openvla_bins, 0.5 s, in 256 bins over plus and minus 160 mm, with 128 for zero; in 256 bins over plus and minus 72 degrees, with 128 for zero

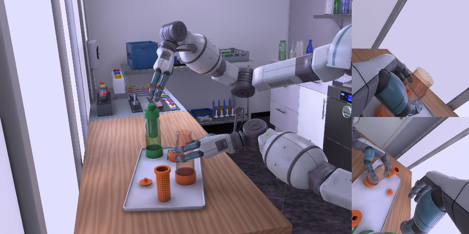R -69 -90 1286, -28 90 33, -15 30 -94, 64, tips 21 16 153, 30 100 155, 6 100 154. L 28 114 1177, -76 21 61, 56 -24 79, 54, tips 27 -20 153, 31 -94 155, 6 -96 155. Camera 576, -5 -96 -29

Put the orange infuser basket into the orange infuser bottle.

137 193 60 127 125 126 138 128 128 128 128 128 128 128 128 128 128 127 128 128 128 128 84 128 128 128 128 128 128 128 128 128
